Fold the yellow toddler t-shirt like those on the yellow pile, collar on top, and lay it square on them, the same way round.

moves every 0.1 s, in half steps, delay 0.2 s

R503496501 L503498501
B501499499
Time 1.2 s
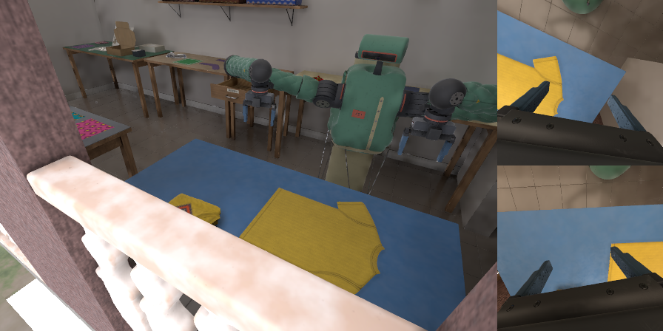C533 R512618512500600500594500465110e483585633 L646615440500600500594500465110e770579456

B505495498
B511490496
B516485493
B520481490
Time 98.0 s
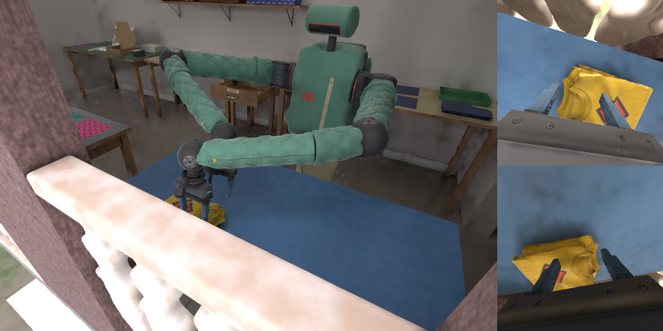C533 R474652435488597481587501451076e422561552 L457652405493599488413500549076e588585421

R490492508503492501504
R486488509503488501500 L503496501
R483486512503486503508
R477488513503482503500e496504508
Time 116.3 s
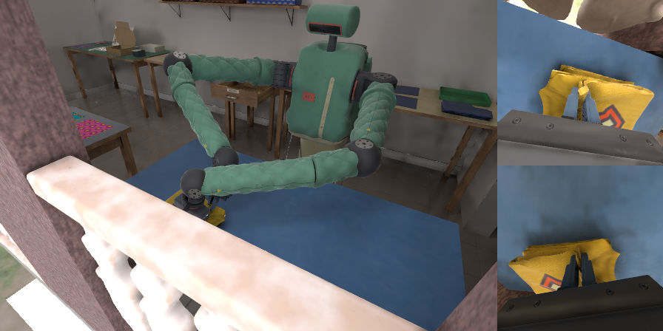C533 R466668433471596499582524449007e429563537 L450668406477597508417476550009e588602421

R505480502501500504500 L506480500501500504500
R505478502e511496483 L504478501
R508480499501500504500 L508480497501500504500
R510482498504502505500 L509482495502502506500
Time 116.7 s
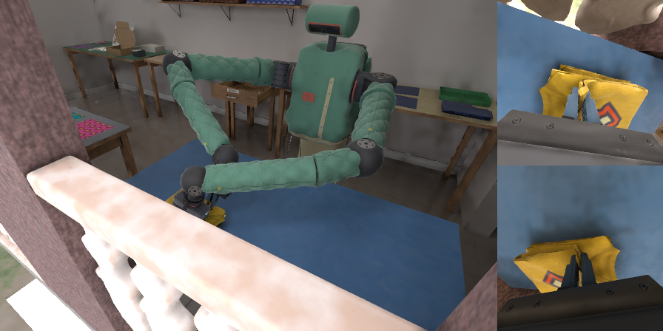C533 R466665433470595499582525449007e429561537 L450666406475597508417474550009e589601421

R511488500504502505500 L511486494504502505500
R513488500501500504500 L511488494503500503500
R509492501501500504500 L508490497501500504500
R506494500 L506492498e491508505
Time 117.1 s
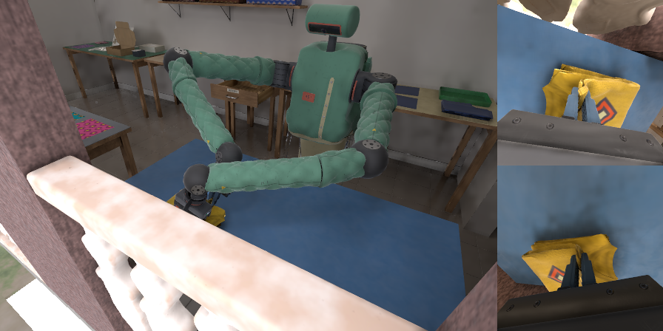C533 R467662433467594501581529449007e431558535 L451662405473596510418471550009e592601419

R504496501 Le486504507
hold
hold
hold
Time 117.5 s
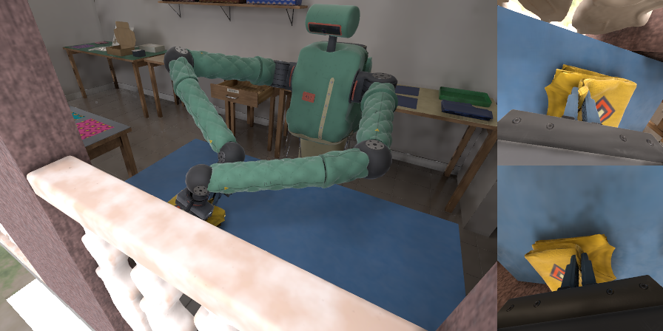C533 R468661432466594502580530449007e432558534 L452661404471595511419469550009e593600419

hold
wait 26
R503498501 L504500501
R504502501 L504502501
R506506500 L506506500
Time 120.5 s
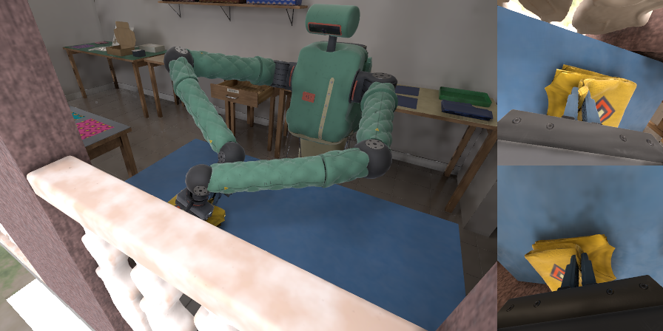C533 R468661433466594502581530449007e432558534 L452662404471595511419470550009e593600419

R506510500 L508508499
R508510499 L508512497
R508510499 L508510497
R506508500 L506506500
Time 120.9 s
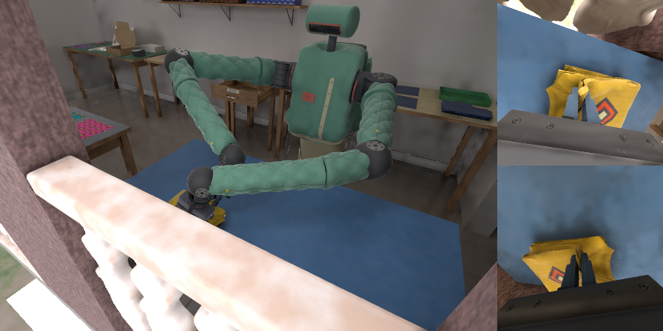C533 R469663432466594502580530449007e432559533 L453664404471595511419470550009e594601418

R504504501 L506502500
L504500501
hold
hold
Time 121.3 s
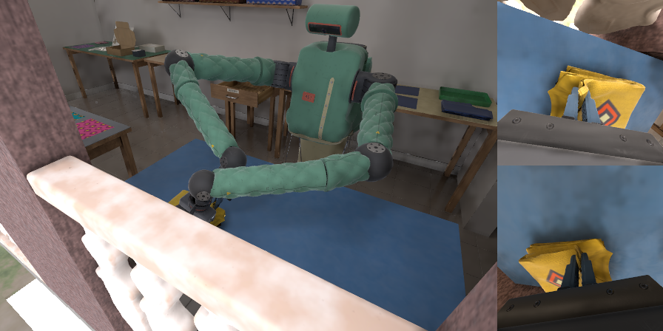C533 R470665432466594502581530449007e433560532 L454666404471595511419470550009e595603418

hold
R508498499499500496515 L508498497499500496513
R515500495497500492533 L514498493495500493531
R518500491494498489500 L518498491494500489500
R520498491491498486521 L521500492491498486523
R520498491491500486500 L521498492491498486500
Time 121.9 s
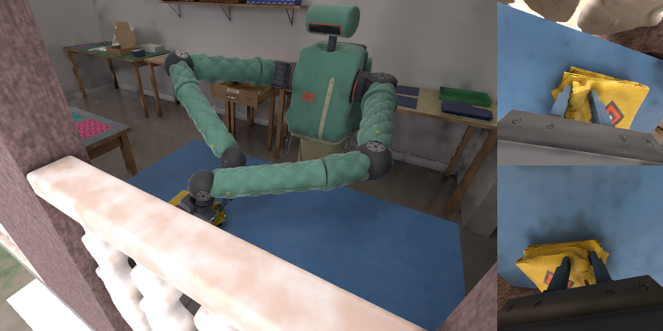C533 R471666431469595500582527449040e432561532 L455666402474596509418473550040e595602418

R520498491493500488516 L520496491493500486516
R520496491493498488500 L520496491493500488500
R518494491491498488500 L518494491492500490500
R513492495 L513490495495500493500
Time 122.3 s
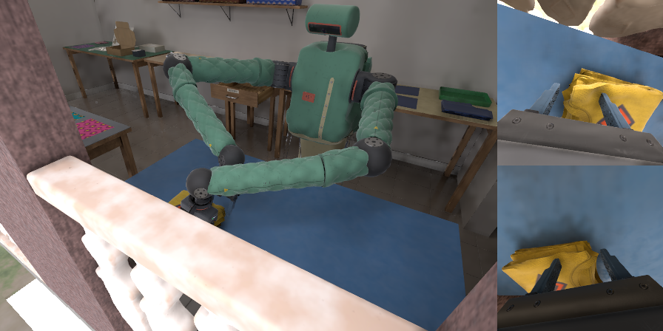C533 R475666429479598495584516448074e430564535 L459667400485599504415485551075e593599419

R506488500497500497500 L504486501497500497500
R503480503497500497500 L503480503495500498500
R501472504495500498500 L503472503495500498500
R504464505495498498500 L503464503494500496500
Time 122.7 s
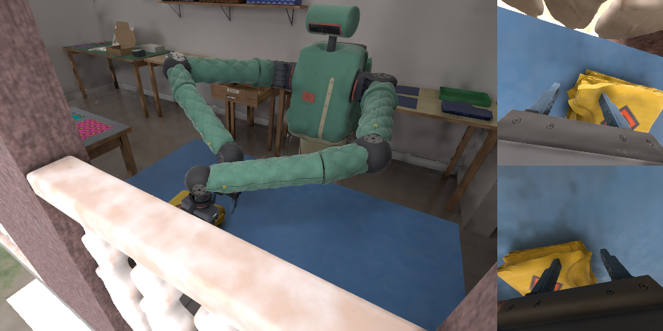C533 R477664428484598491585509448074e429566537 L460665399489599500415490551075e592596419

R505462507494498496500 L504460505492500496500
R506460511494500496500e495498515 L505458507492500496500
R509460512494500496500e497494514 L505460507492498496500e482482509
R511464513494500496500e496496512 L505462507495500498500e480480509
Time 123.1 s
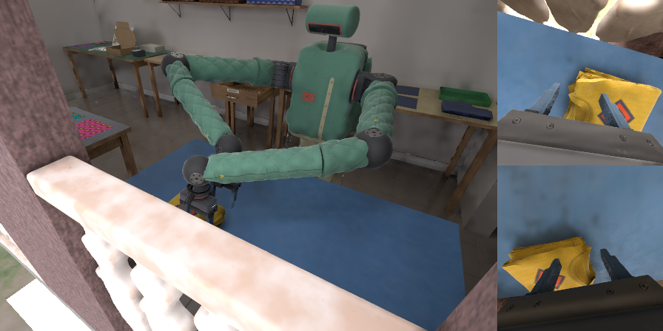C533 R477658429486598487586505449074e426564541 L461658400491599495414495551075e592592419

R509466514495500498500 L505462507495500498500
R507476512497500499500 L506474506495500498500
R507486508497498499500 L504486505
R506492504 L505492502
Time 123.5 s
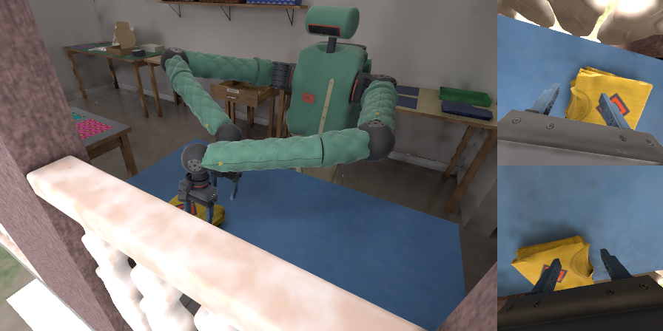C533 R478651432489598482586501448074e425561547 L461651401493599490414499551075e591586419

R503496501500500500500 L504496501
R503496501
hold
hold
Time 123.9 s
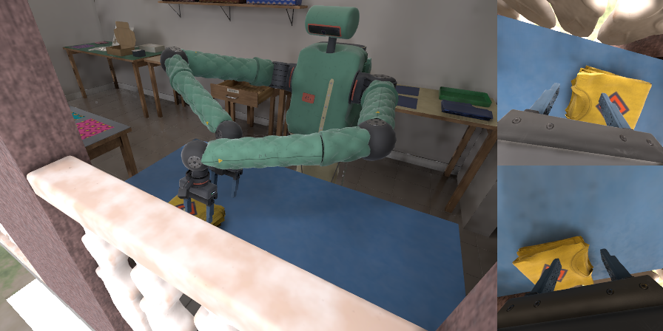C533 R479650432489598482586500449074e424560548 L461650402494599490414500551075e592585419

hold
L503496501
L503494501
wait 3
R502494506 L507494502
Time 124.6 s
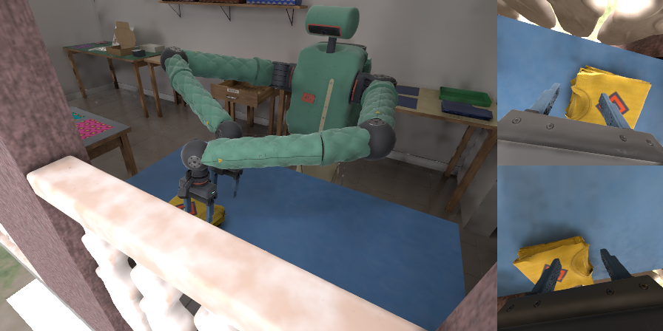C533 R479650432489598482586500449074e424560548 L461650402494599490414500551075e591584419

R500492511502500499503 L514492503500500500503
R497486520 L525486504
R496482529502500499506 L534482507502500499506
R494476541504500499500 L547476506
R491472550505500496505 L558472507504500499505
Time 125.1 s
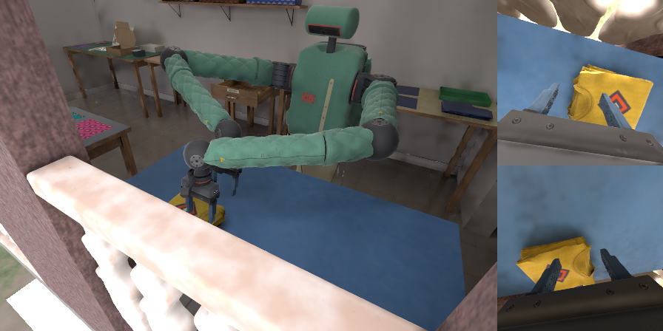C533 R478649435490598483586500449077e423560550 L464649402494599490414500551078e594584418

R487468558505500496500e485498542 L567466510504500499500
R485466565506500498505e485494548 L574464511503500497504e551488483
R486462567508500497500e484496550 L576462511505500496500e554486485
R485462569507500495504e483500553 L578462510506500498505e555490488
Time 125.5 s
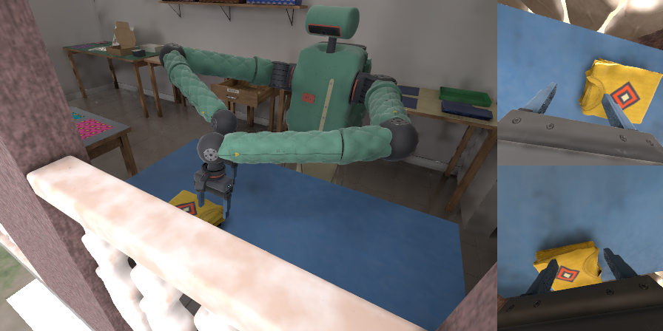C533 R475643445492599485586500449085e420558560 L475643403495599491414500551086e605581414

R484464567507500495500e486498554 L578462510506500498500
R484464567508500497505 L580464509505500496505
R483462570508500497500 L580464509
R485462569507500495505 L580464509505500496504
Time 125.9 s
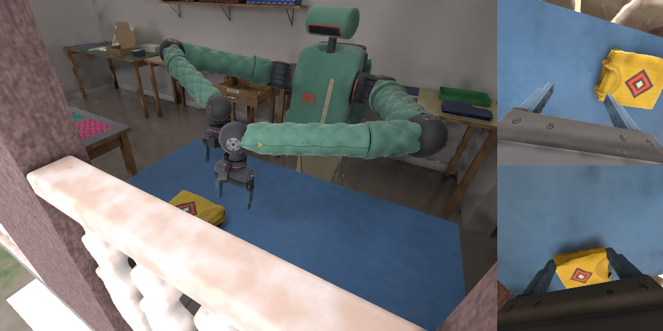C533 R472636459495599489586499449094e416556574 L491636406496600494414500551095e620577410

R485464569507500495500 L580462509
R486464567508500497503 L578462510506500498504e558490496
R486466562508500497500 L572466510
R488470555508500497500 L563470509503500497500
